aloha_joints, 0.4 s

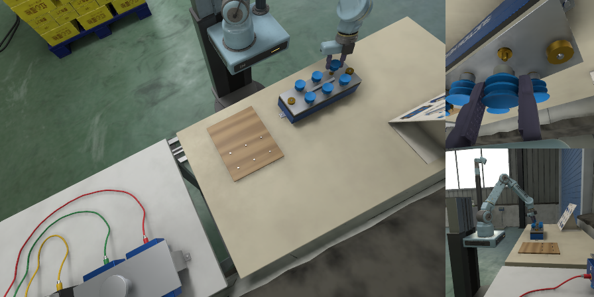R joints -60 32 -36 116 1 30 38, 491 218 125, 29 -12 -95, 39 92 1, 35. Torso joints 540. Base. Camera 899 -348 837, -40 3 -92, 42 90 -15
[-1.043, 0.557, -0.627, 2.020, 0.018, 0.532, 0.661, 0.49, 0.540, 0.000, 0.000, 0.000]

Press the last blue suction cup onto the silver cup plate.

[-1.052, 0.572, -0.621, 2.026, 0.030, 0.513, 0.676, 0.33, 0.540, 0.000, 0.000, 0.000]
